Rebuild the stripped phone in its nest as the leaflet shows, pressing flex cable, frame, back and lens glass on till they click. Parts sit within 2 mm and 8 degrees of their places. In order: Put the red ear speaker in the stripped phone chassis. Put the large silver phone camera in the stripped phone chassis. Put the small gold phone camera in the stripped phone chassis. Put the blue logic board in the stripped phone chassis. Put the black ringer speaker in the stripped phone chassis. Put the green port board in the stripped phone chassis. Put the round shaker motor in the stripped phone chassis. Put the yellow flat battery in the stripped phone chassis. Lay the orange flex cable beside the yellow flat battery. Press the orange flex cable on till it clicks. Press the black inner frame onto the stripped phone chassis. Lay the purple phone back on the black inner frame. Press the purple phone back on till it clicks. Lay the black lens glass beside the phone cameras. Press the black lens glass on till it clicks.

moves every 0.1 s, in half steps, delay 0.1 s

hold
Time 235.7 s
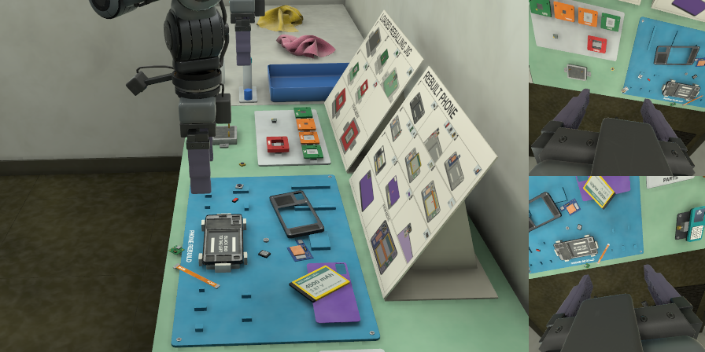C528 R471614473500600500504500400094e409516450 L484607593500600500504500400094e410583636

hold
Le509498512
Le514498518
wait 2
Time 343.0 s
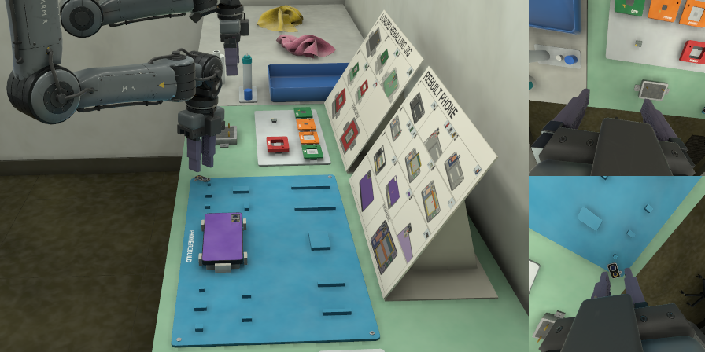C528 R459666578495600492436490424028e404596516 L475639668502600498500498400094e388595641

R499516507499488502500
R499510502
R500504500502498501500
hold
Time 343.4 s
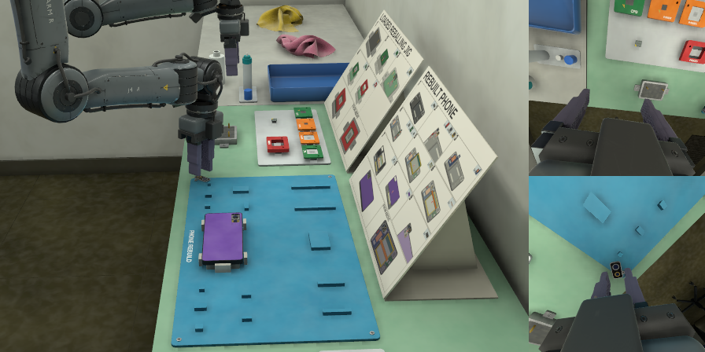C528 R459668580494599491441489420028e405596517 L475639668502600498500498400094e388595640

hold
hold
R497508500
R494514501503500500500
R496514499
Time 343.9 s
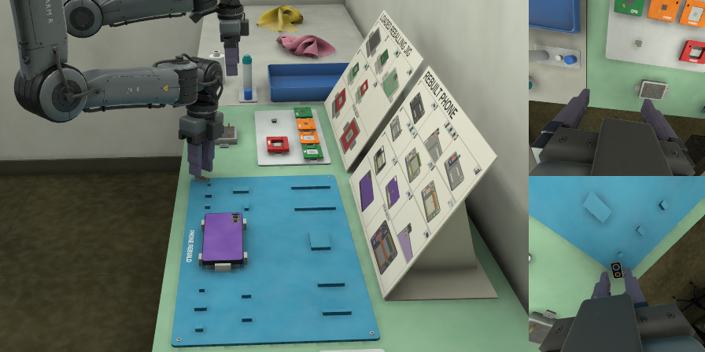C528 R459669580494599492441490420028e405596517 L475639668502600498500498400094e388595640

R497514498
R498510499
R500504500
R500502500
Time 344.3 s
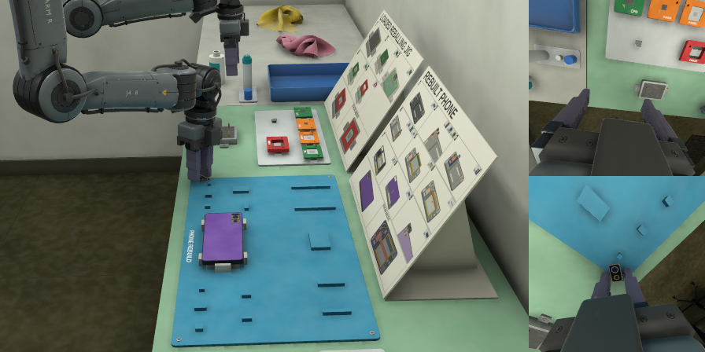C528 R458672579494600493441491420028e405596516 L475639668502600498500498400094e388595640

R500502500500500500497
R500500500500500500496
hold
hold
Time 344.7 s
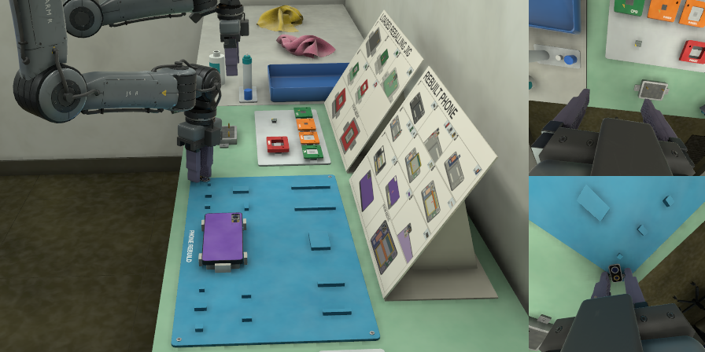C528 R458672579494600493441491420024e405596516 L475639668502600498500498400094e388595640

R500500500500500500497
hold
R500500500500500500497
hold
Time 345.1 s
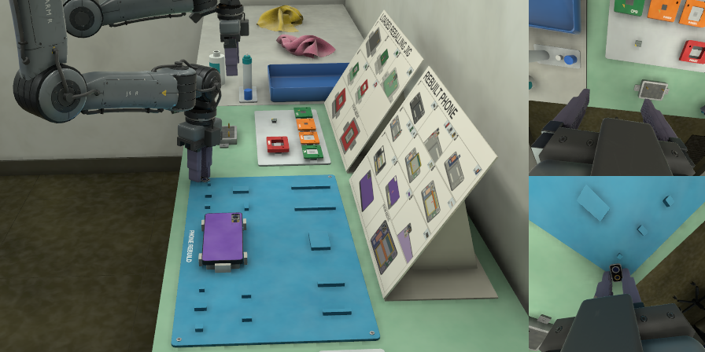C528 R458672579494600493441491420020e405596516 L475639668502600498500498400094e388595640

hold
hold
R500486500500488500500
R502470497502474501500
R508464483503460500500
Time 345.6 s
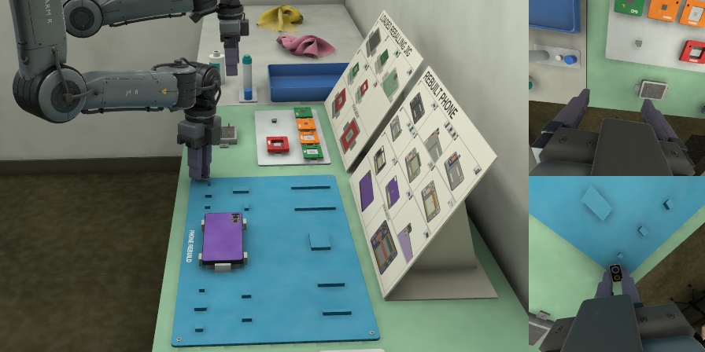C528 R459669579495600493449491415019e404596516 L475639668502600498500498400094e388595640

R513464470501450498500
R518472458501446498500
R521480450503446500500
R521488448502446501500
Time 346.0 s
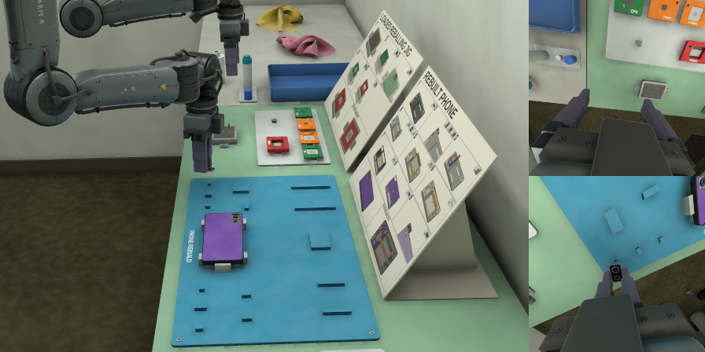C528 R462662570499600493487493401019e401595512 L475639668502600498500498400094e388595640

R522492446502446501500
R523496444503446500500
R525498446503446500500
R522500446500446500500
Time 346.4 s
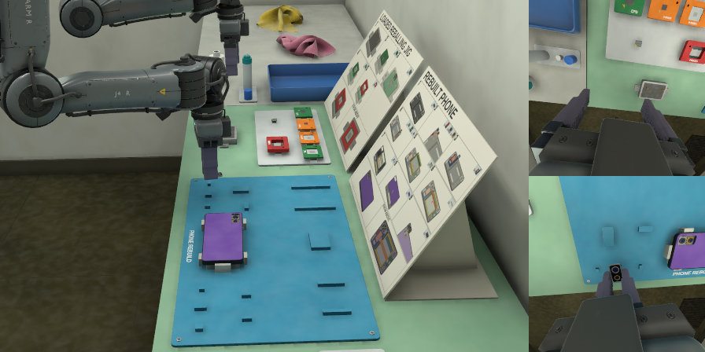C528 R467661560501600495523495403019e398595510 L475639668502600498500498400094e388595640

R523500447500446500500
R523500444502446501500
R523500444502446501500
R522500449502446501500e515502509
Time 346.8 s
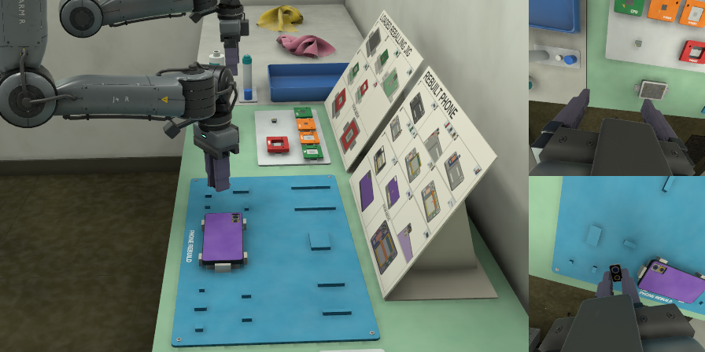C528 R472661546502600497565496425019e397595510 L475639668502600498500498400094e388595640

R522500449500448503500e523504510
R522500449500448503500e517502511
R520500452500446503500e510502513
R517502455502446501500e507500513
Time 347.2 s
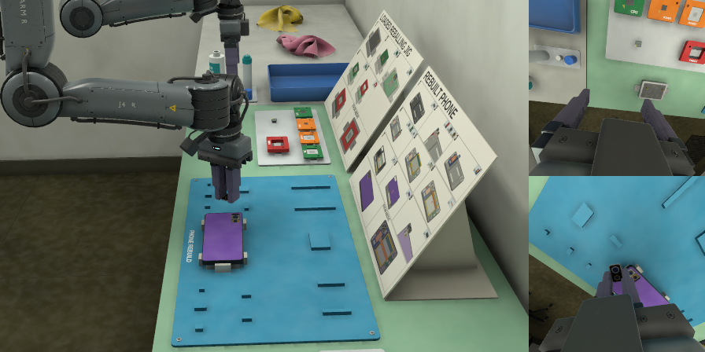C528 R477661535501600499591498458019e401595512 L475639668502600498500498400094e388595640

R518504461502446501500e508502509
R515512468500446503500e511500499
R510518477500448503500e513498480
R505518486499466502500
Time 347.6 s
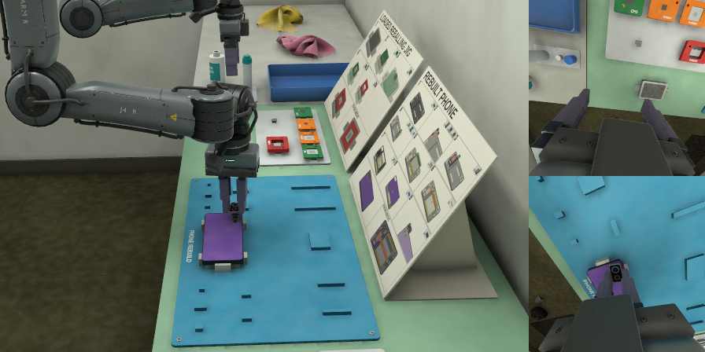C528 R480664527500600500600500498019e403595511 L475639668502600498500498400094e388595640

R502514494500486500500
R500508500
R499504502
hold
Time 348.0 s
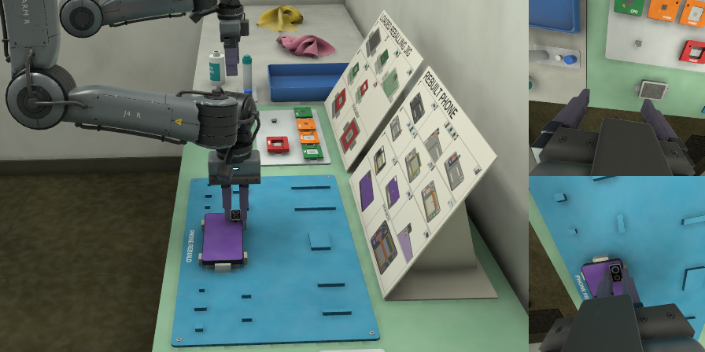C528 R481666527500600500600500504019e404595507 L475639668502600498500498400094e388595640

hold
hold
R500502500498500499500
R500504500497500500500
hold
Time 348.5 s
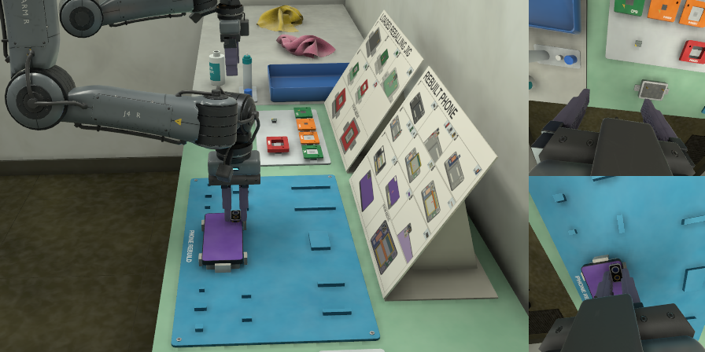C528 R480666527500600499600500504019e404595506 L475639668502600498500498400094e388595640

R500502500
hold
R500502500
R500502500
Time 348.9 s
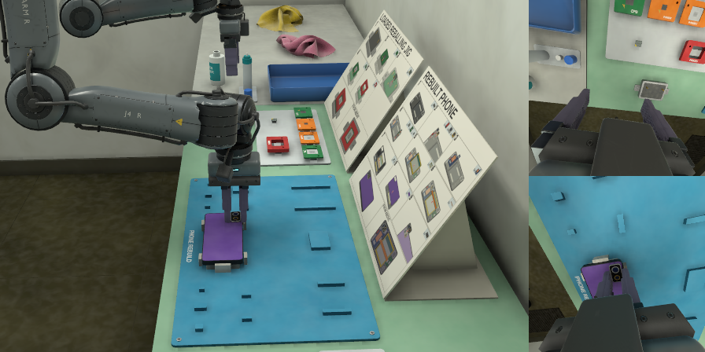C528 R480667527499600499600501504019e405595506 L475639668502600498500498400094e388595640

R500502500500500500504
hold
hold
hold
hold
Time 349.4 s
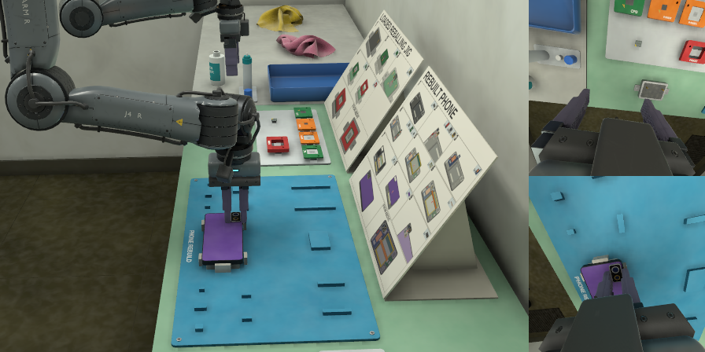C528 R481667527499600499600501504023e405595505 L475639668502600498500498400094e388595640

hold
hold
hold
R500492503
R501486508500500500486
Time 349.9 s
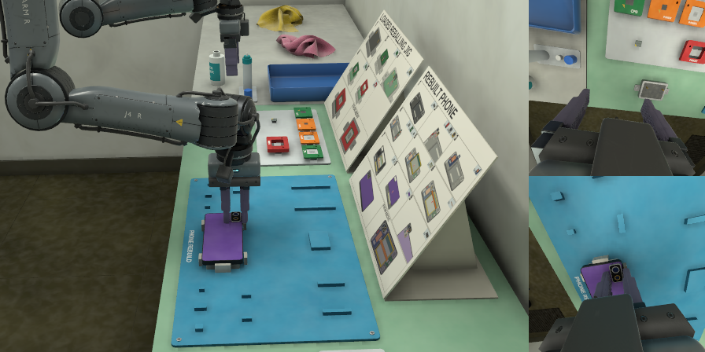C528 R481666527499600499600501504023e404595506 L475639668502600498500498400094e388595640

R500492510
R501500508501500498500
R500502503
R500502500
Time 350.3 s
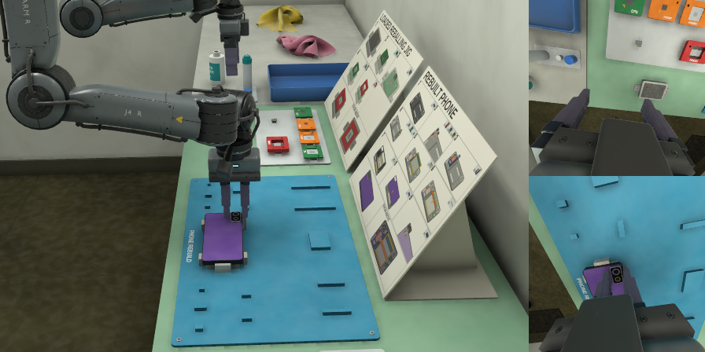C528 R481666528500600499600500504012e404595507 L475639668502600498500498400094e388595640

hold
R500502500
R500502500
R500504500
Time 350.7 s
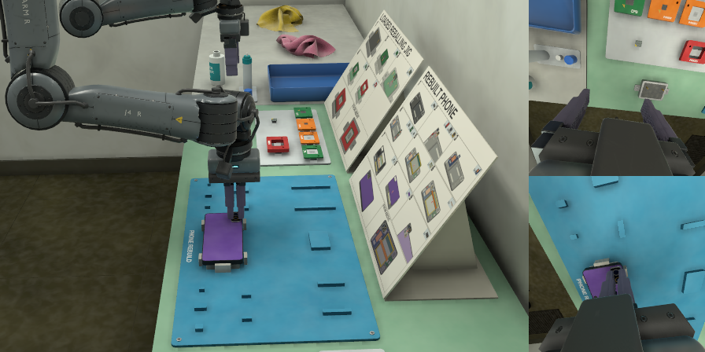C528 R481666529500600500600500504009e404595506 L475639668502600498500498400094e388595640

R499506502
R497508500
R497512500
R494514501
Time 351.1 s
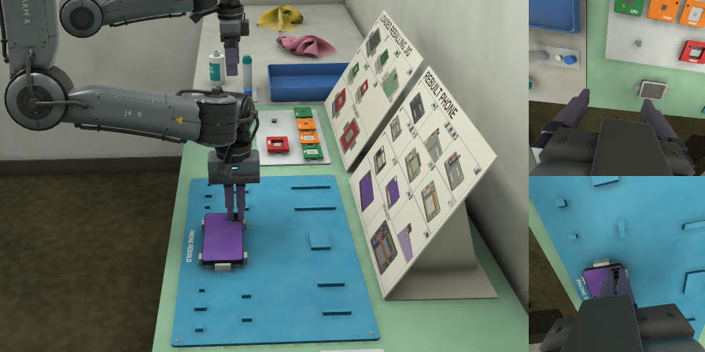C528 R480667529500600500600500504009e404594505 L475639668502600498500498400094e388595640

hold
hold
hold
R497506500
R500498500
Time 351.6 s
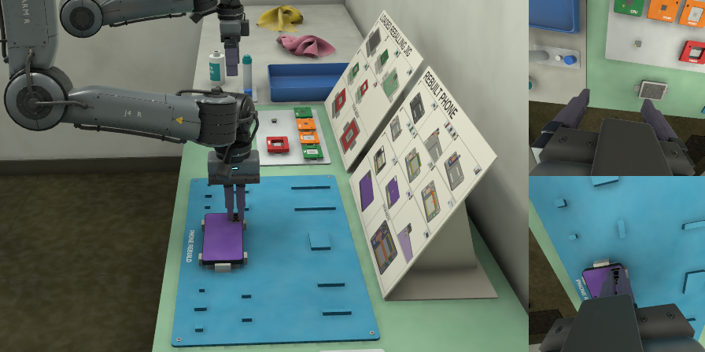C528 R480667529500600500600500504009e404595505 L475639668502600498500498400094e388595640

R502480501
R502466501
R499476502e481504556
Re473500535
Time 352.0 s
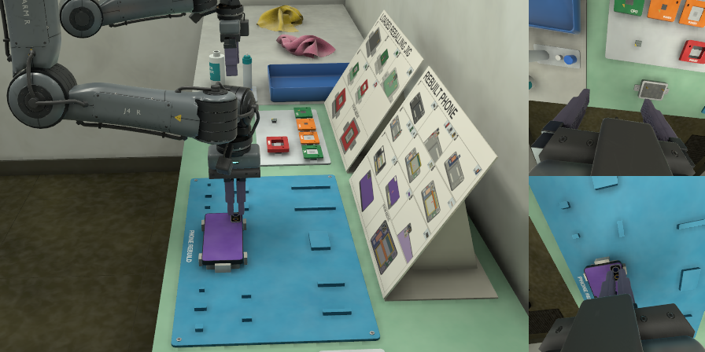C528 R481663529500600500600500504009e404596512 L475639668502600498500498400094e388595640

R498500499e475498516
Re471496511
R499500502500500500500e477496507
Re480496502
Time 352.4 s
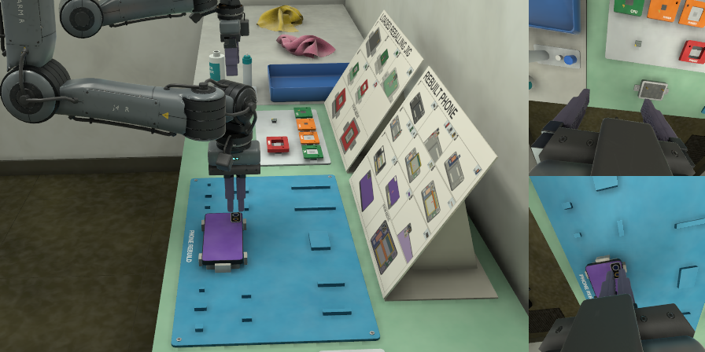C528 R480662529500600500600500504009e397596518 L475639668502600498500498400094e388595641

R501500498e482496501
Re483498499
hold
Re487498500
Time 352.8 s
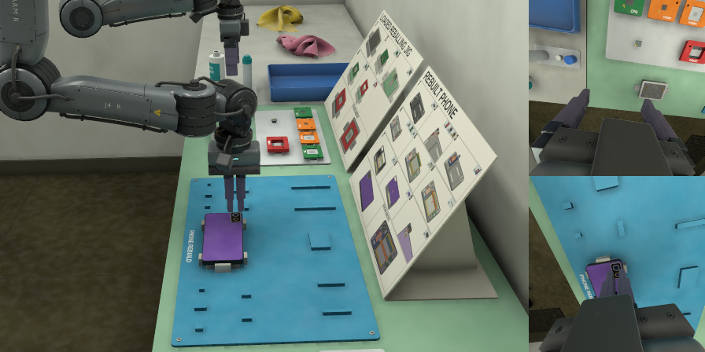C528 R480662529500600500600500504009e394595519 L475639668502600498500498400094e388595640

R500486500500500500540
R496452502500500500540
R498426499498500499540e486496525
R497424500500500500540e489496524
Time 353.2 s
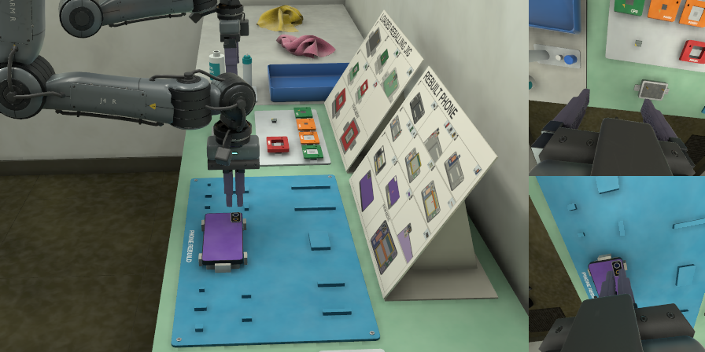C528 R480654529500600500600500504010e391594523 L475639668502600498500498400094e388595640

R493436499500500500540e492498524
R486452499500500500528e488498516
R481470498e485496509
R483490499e485496503
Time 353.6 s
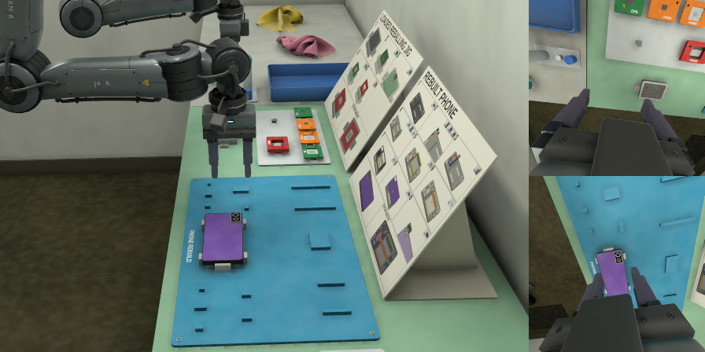C528 R478642529500600500600500504060e388594527 L475639668502600498500498400094e388595640

R487502500e490498500
hold
R497500500
hold
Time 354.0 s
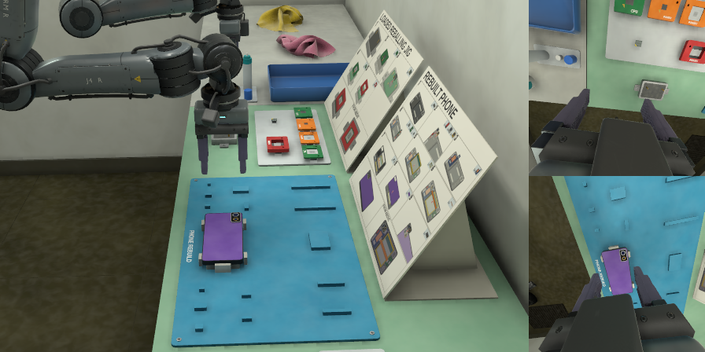C528 R476641529500600500600500504060e386593527 L475639668502600498500498400094e388595640

hold
hold
hold
hold
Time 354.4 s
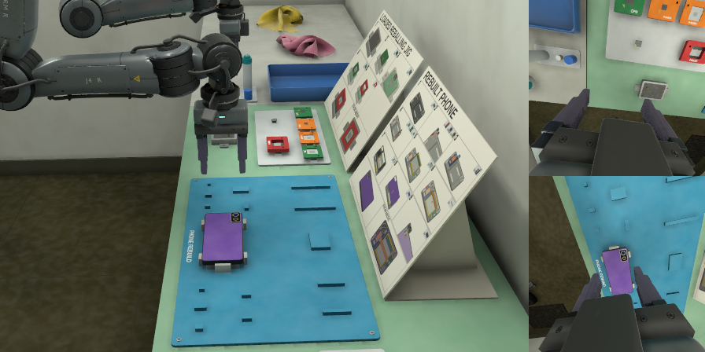C528 R475641529500600500600500504060e386593527 L475639668502600498500498400094e388595641

hold
hold
hold
hold
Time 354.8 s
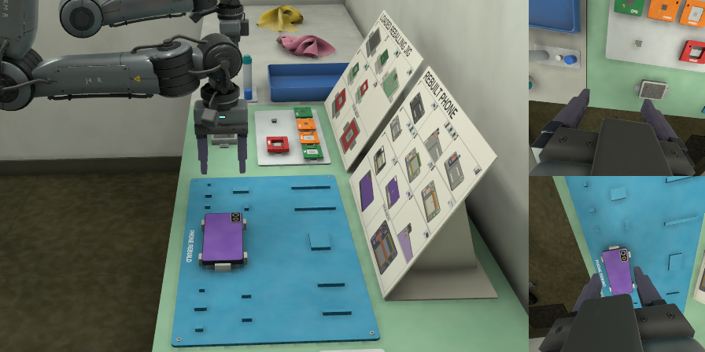C528 R475641529500600500600500504060e386593527 L475639668502600498500498400094e388595641

done
